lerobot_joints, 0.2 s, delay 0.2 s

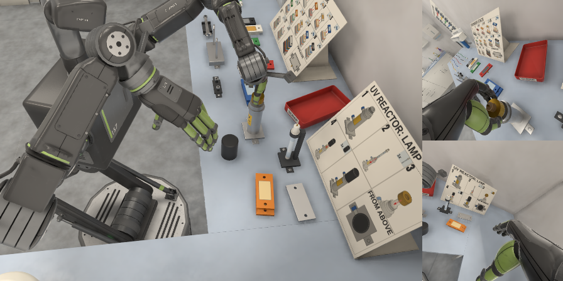R joints 142 46 -84 108 -75 103 -116, 360 -171 415, 0 0 -100, 100 0 0, 96, tips 15 -12 123, 21 106 124, 4 106 125, -13 107 122, -28 104 102. L joints 124 28 -121 98 99 -105 147, 471 220 173, 1 -1 -100, -3 -100 1, 33, tips 15 -21 124, 24 -70 126, 6 -70 125, -10 -43 56, -22 -42 51. Torso joints 306. Base. Camera 524 -582 937, -16 60 -78, 97 25 0
{"right_j1.pos": 141.9, "right_j2.pos": 45.7, "right_j3.pos": -83.7, "right_j4.pos": 107.6, "right_j5.pos": -74.6, "right_j6.pos": 102.9, "right_j7.pos": -115.8, "right_grip.pos": 100, "right_thumb_x.pos": 14.9, "right_thumb_y.pos": -12.0, "right_thumb_z.pos": 123.1, "right_index_x.pos": 21.1, "right_index_y.pos": 105.7, "right_index_z.pos": 124.2, "right_middle_x.pos": 3.9, "right_middle_y.pos": 106.3, "right_middle_z.pos": 125.3, "right_ring_x.pos": -12.5, "right_ring_y.pos": 106.7, "right_ring_z.pos": 121.6, "right_little_x.pos": -28.2, "right_little_y.pos": 104.4, "right_little_z.pos": 102.2, "left_j1.pos": 124.4, "left_j2.pos": 27.7, "left_j3.pos": -120.9, "left_j4.pos": 97.9, "left_j5.pos": 98.9, "left_j6.pos": -104.8, "left_j7.pos": 146.7, "left_grip.pos": 35, "left_thumb_x.pos": 14.9, "left_thumb_y.pos": -21.5, "left_thumb_z.pos": 124.3, "left_index_x.pos": 23.7, "left_index_y.pos": -70.0, "left_index_z.pos": 125.6, "left_middle_x.pos": 5.8, "left_middle_y.pos": -69.7, "left_middle_z.pos": 124.7, "left_ring_x.pos": -10.0, "left_ring_y.pos": -42.7, "left_ring_z.pos": 55.8, "left_little_x.pos": -21.8, "left_little_y.pos": -42.2, "left_little_z.pos": 50.6, "t1.pos": 305.6, "forward.pos": 0.0, "left.pos": 0.0, "turn_left.pos": 0.0}

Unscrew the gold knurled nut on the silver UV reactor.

{"right_j1.pos": 141.9, "right_j2.pos": 45.9, "right_j3.pos": -83.7, "right_j4.pos": 107.9, "right_j5.pos": -74.6, "right_j6.pos": 102.8, "right_j7.pos": -115.7, "right_grip.pos": 100, "right_thumb_x.pos": 14.9, "right_thumb_y.pos": -12.0, "right_thumb_z.pos": 123.1, "right_index_x.pos": 21.1, "right_index_y.pos": 105.6, "right_index_z.pos": 124.3, "right_middle_x.pos": 3.9, "right_middle_y.pos": 106.3, "right_middle_z.pos": 125.3, "right_ring_x.pos": -12.6, "right_ring_y.pos": 106.7, "right_ring_z.pos": 121.6, "right_little_x.pos": -28.2, "right_little_y.pos": 104.3, "right_little_z.pos": 102.2, "left_j1.pos": 122.7, "left_j2.pos": 20.1, "left_j3.pos": -128.0, "left_j4.pos": 79.7, "left_j5.pos": 119.8, "left_j6.pos": -110.2, "left_j7.pos": 169.6, "left_grip.pos": 19, "left_thumb_x.pos": 17.0, "left_thumb_y.pos": -41.4, "left_thumb_z.pos": 119.3, "left_index_x.pos": 21.8, "left_index_y.pos": -57.9, "left_index_z.pos": 122.6, "left_middle_x.pos": 5.8, "left_middle_y.pos": -60.7, "left_middle_z.pos": 122.7, "left_ring_x.pos": -10.5, "left_ring_y.pos": -42.2, "left_ring_z.pos": 56.6, "left_little_x.pos": -21.4, "left_little_y.pos": -42.2, "left_little_z.pos": 50.4, "t1.pos": 307.1, "forward.pos": 0.0, "left.pos": 0.0, "turn_left.pos": 0.0}
